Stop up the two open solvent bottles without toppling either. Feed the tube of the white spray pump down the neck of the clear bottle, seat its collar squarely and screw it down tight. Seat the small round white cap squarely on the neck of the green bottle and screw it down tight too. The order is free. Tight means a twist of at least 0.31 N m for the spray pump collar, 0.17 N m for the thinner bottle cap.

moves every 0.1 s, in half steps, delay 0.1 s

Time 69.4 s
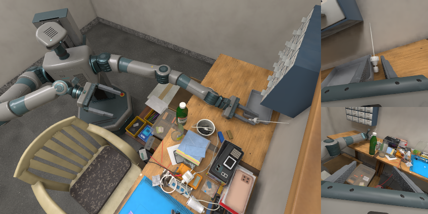C559 R428678362590542486485500401128e288658342 L618713349587520455451521415044e487698425

Le473506437
hold
hold
hold
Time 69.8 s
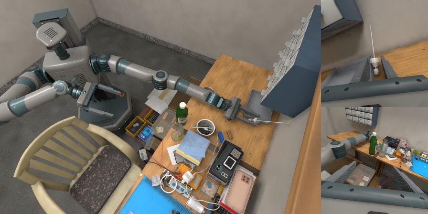C559 R428678362590542486485500401128e288658343 L619713348588519456453522415044e484699417

L494496504
hold
hold
hold
L494496504500500500497
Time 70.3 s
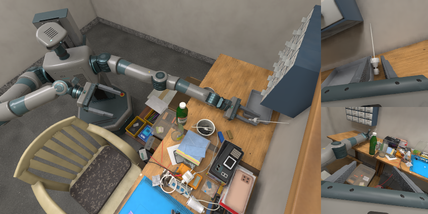C559 R428678362590542486485500401128e288658343 L619713348588519456453522415044e484699417

L494496504500500500497
L494496504500500500497
hold
L494496504500500500497
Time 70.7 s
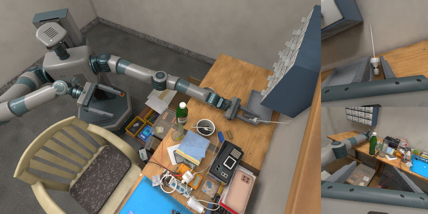C559 R428678362590542486485500401128e288658343 L619713348588519456453522415038e484699417

hold
L492496504500500500497
hold
L492494502500500500497
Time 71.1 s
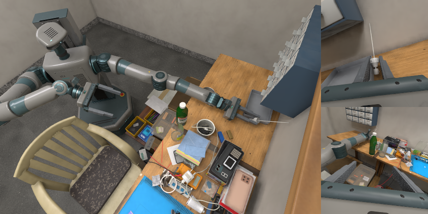C559 R428678362590542486485500401128e288658343 L619713348588520456453522415032e484699417

hold
L494494502500500498497
hold
L494496504500500500497
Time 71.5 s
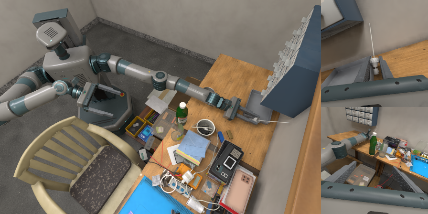C559 R428678362590542486485500401128e288658343 L619713348588519456453522415031e484699417

L494496504500500500497
L494496504500500500497
L492496504500500500497
L492496504500500500497
L492496504500500500497
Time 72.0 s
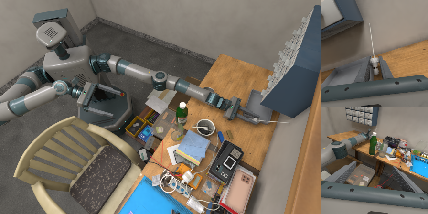C559 R428678362590542486485500401128e288658343 L619713348588519456453522415031e484698417

L494496504500500500497
L494496504500500500497
L492496504500500500497
L492494502500500500497e502502506
L490492502500500500497e509502520
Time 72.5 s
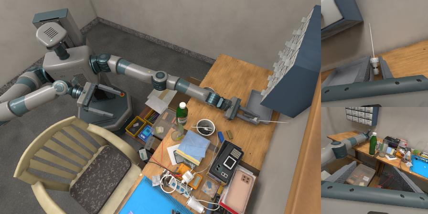C559 R428678362590542486485500401128e288658343 L619713348588520456453522415031e484698417

L486486501500500500497e522494547
Re504502500 L478488505e530484571
L468486508500500500497e534476588
L459488514500502502497e535482596
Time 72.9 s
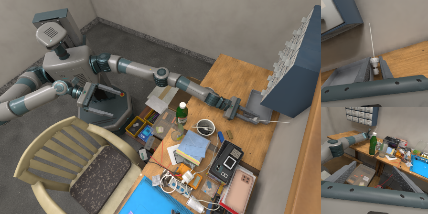C559 R428678362590542486485500401128e288658343 L617711348588520457453523415031e488696427

L449484517500502504497
L441476517502502506497
L435468517502500508500
L431462517504500510500
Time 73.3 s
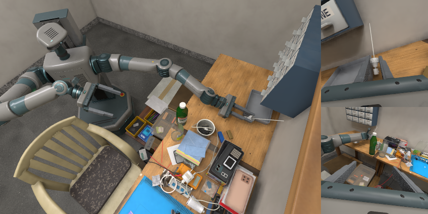C559 R428678362590542486485500401128e288658343 L609709351587522457452522415031e493693444

L429456522504500510500
L431452521504502510500
L435450521504502508500
L443452521502502508500
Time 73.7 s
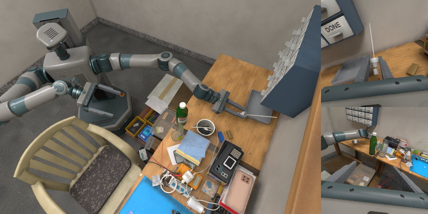C559 R428678362590542486485500401128e288659343 L597701355586528457451522416031e494692455

L457460516502500506500
L471470511502500506500
L482480507
hold
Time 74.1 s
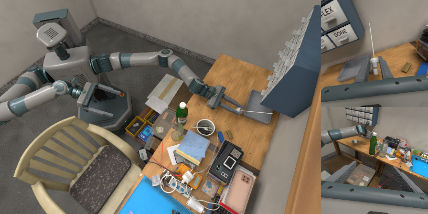C559 R428678362590542486485500401128e288659343 L592697357585531458450521416031e494691459

hold
hold
hold
R498492502e504498498 L498492500e500490496
R498484502e504490498 L498484500e500482496
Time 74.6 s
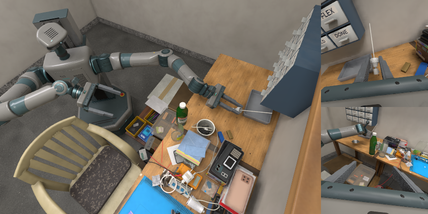C559 R428678362590542486485500401128e288658343 L592696357585531458450521416031e494691459

R498474502e504478498 L498472500e500472496
R496464502e502468498 L496460502e500464496
R496452502e502456500 L496450502e500454496
R496442500e502448500 L498440502e500448494
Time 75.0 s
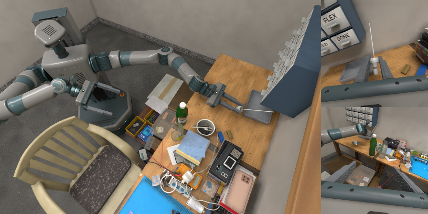C559 R428672362590542486485500401128e288653342 L592690357585531458450521416031e494685459

R498432500e502440502 L498430500e500442492
R498430500e502438502 L498426500e500440492
R498432502e502438502 L496430502e500438494
R498436502e504442502 L498436502e500440496
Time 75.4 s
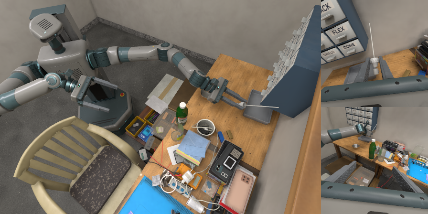C559 R428662362590542486485500401128e288643343 L592680356585532457450521416031e494676459

R498442502e504448500 L498442502e500444496
R498444502e504450500 L498442502e500446494
R498448502e504452500 L498444502e500448494
R496448502e502452500 L496444502e500450494
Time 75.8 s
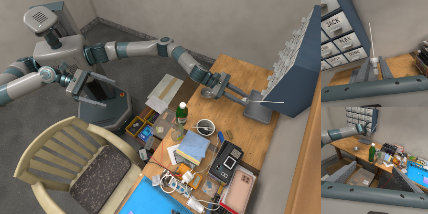C559 R428653362590542486485500401128e288634343 L592671356585531457450521416031e494666459

R496452502e502454498 L496450502e500452496
R496448502e502452498 L496446502e500448496
R498444502e504448500 L498442502e500446494
R498442502e504448500 L498440502e500444494
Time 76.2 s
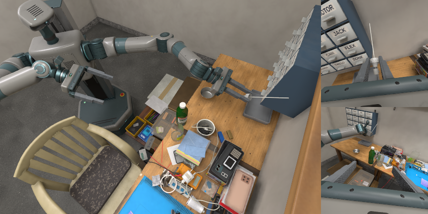C559 R428643362590542486485500401128e288626343 L592662357585531458450521416031e494658459

R498444502e504448500 L498442502e500446494
R498444502e504448500 L498442502e500446494
R498446502e504450500 L498444500e500446494
R496444502e504450500 L496444500e500446494
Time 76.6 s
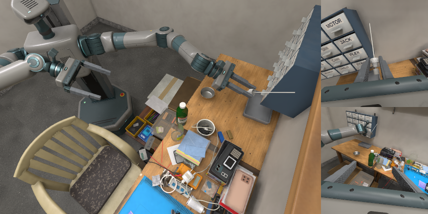C559 R428636362590542486485500401128e288617343 L592654357585532458450521416031e494649459

R496444502e502450500 L496442500e500446494
R496446502e502452500 L496444502e500448496
R498450502e504454500 L496448502e500452496
R498452502e504456498 L498450502e500452496
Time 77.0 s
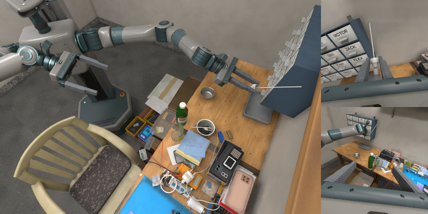C559 R428627362590542486485500401128e288608343 L592645356585531457450521416031e494641459

R498448502e504452498 L498446502e500448494
R496444502e504448498 L498442502e500446494
R496440502e502444500 L496438502e500442494
R496442502e504446500 L496440502e500444494
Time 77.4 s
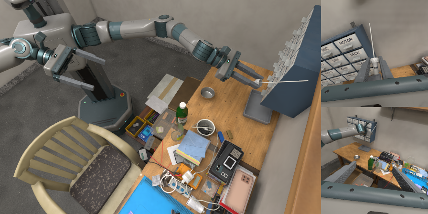C559 R428617362590542486485500401128e288600343 L592636356585531458450521416031e494632459

R498448502e504450498 L496448502e500444496
R498458502e504458496 L496458502e500450496
R498470502e504472498 L498470502e502464498
Re504486498 L498480502
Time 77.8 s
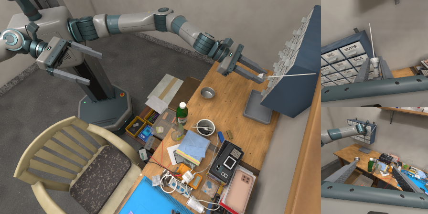C559 R428611362590542486485500401128e288592342 L592630356585531458450521416031e494624459

hold
hold
hold
R496504502 L484494499518508491500
R494516502 L472494493535518482500
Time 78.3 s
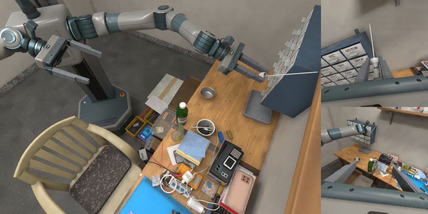C559 R428611362590542486485500401128e288591342 L592629356585532458450522416031e494623459

R492540500 L447496487555528475500
R492560500 L425498480565536471497
R492580500 L401498473573546468497
R490594500 L382498468576552464497
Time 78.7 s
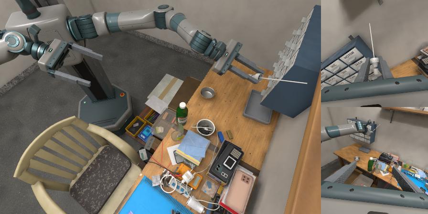C559 R428618362590542486485500401128e288598340 L583629354582533454443552436031e494623462

R488602501 L372496462580558460497
R488606501 L368498463582560454497
R488606501 L366496461584564450497
R490606500 L366498463583568446497
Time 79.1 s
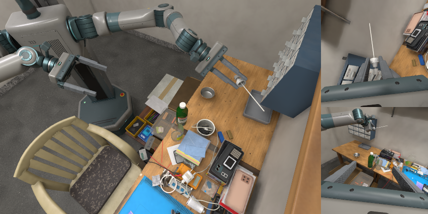C559 R426637361590542486485500401128e288612336 L561629347573539444449586493031e494623466

R490606500 L364498463583570442497
R488606501 L364498463581572440497e498484494
R488606501 L364498461577574436497
R488606501 L364496461573576434500
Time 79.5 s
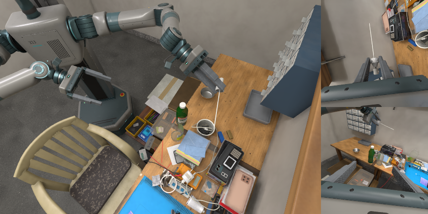C559 R425655361590542486485500401128e287628335 L539629340563544436489587548031e494622466

R490598500 L364498463569576434500
R492586500 L368500465565574435500
R492564500 L378504468559570435500
R494546500 L392508471553568433500
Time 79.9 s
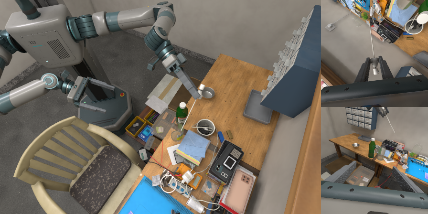C559 R424670361590542486485500401128e286641335 L518630334552548429543557570031e494619463

R494524502 L417514478549562435500
L443520487543556438500
L468520494539546442500
L484516499531538448500e500496498
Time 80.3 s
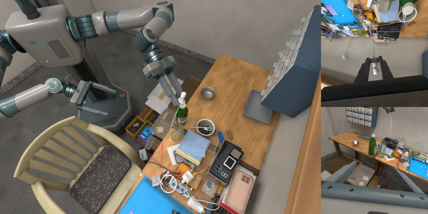C559 R423673361590542486485500401128e285645335 L507633331545550426578517560031e494619461

R498498502 L492508500522524465500
hold
hold
hold
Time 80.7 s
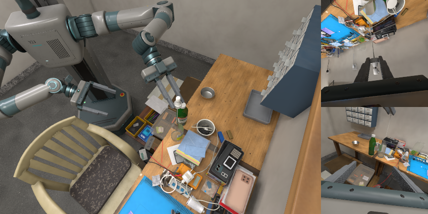C559 R423673361590542486485500401128e285644335 L506635330545550426585500552031e494618461

hold
L498500502
L498502502
L500510502
L500516502
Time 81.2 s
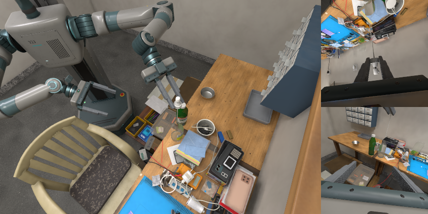C559 R423673361590542486485500401128e285644335 L506635330545550426585499552031e494618461

L500524504
L500530504
L498536504
L498538502
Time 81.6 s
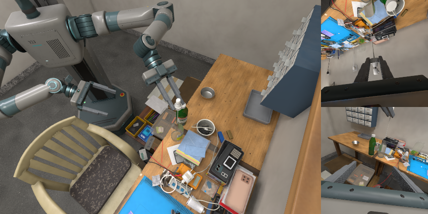C559 R423673361590542486485500401128e285644335 L507640331545550426585499552031e494620462

L498544502
L498550502
L498558502
L496566502498502500500
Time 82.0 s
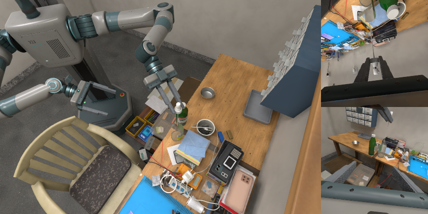C559 R423673361590542486485500401128e285644335 L507648331545550426585499552031e494622463

L496574502
L496580502
L498584502
L498584502
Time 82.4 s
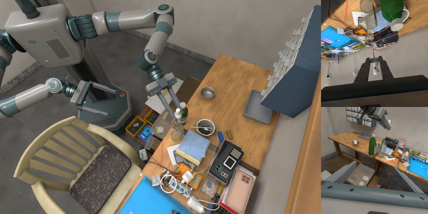C559 R423673361590542486485500401128e285644335 L507662331545550426586500552031e495625464

L498578502
L496568502
L496552502
Re502502500 L496534502e499498488
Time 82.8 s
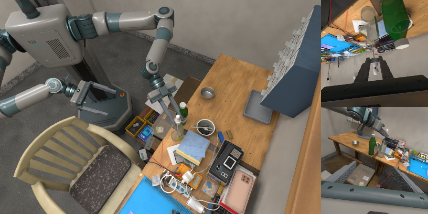C559 R423673361590542486485500401128e285644335 L507673331545550426586500552031e495628463

L498518502
hold
hold
hold
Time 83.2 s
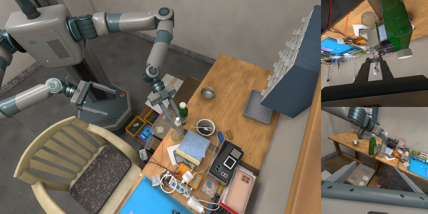C559 R423673361590542486485500401128e285645335 L507677331545550426586500551031e495627463

hold
L496500500
L496504500
L496510500
L496512502
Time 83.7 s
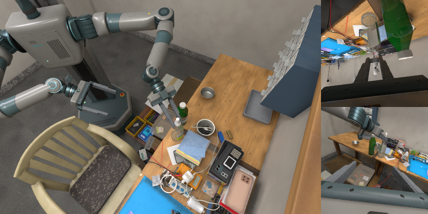C559 R423673361590542486485500401128e285645335 L507678330545550426586500551031e495627462

L496514502
L496514502
L496512500
L498508500
